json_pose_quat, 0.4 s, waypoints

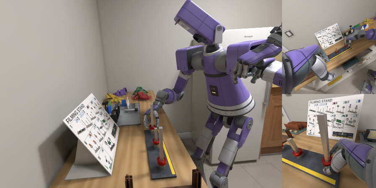R 433 -116 854, 20 55 -81, 94 -34 0, 28, tips 14 17 124, 15 76 125, 6 44 65, -10 42 58. L 259 294 1163, -13 -22 -97, -86 50 0, 29, tips 15 -16 124, 15 -78 125, 7 -43 74, -10 -40 66. Base. Camera 858 626 1283, -43 -87 -25, -89 46 -6
{"right": {"position": [0.433, -0.116, 0.854], "rotation": [0.177, -0.779, -0.547, -0.251], "gripper": 0.028, "thumb": [0.014, 0.017, 0.124], "index": [0.015, 0.076, 0.125], "middle": [0.006, 0.044, 0.065], "ring": [-0.010, 0.042, 0.058]}, "left": {"position": [0.259, 0.294, 1.163], "rotation": [0.110, 0.494, -0.860, 0.063], "gripper": 0.029, "thumb": [0.015, -0.016, 0.124], "index": [0.015, -0.078, 0.125], "middle": [0.007, -0.043, 0.074], "ring": [-0.010, -0.040, 0.066]}, "base": [0.000, 0.000, 0.000]}

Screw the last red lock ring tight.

{"right": {"position": [0.434, -0.115, 0.854], "rotation": [0.234, -0.628, -0.715, -0.200], "middle": [0.006, 0.044, 0.073], "ring": [-0.010, 0.040, 0.066]}, "left": {"thumb": [0.014, -0.015, 0.124], "ring": [-0.010, -0.040, 0.065]}}
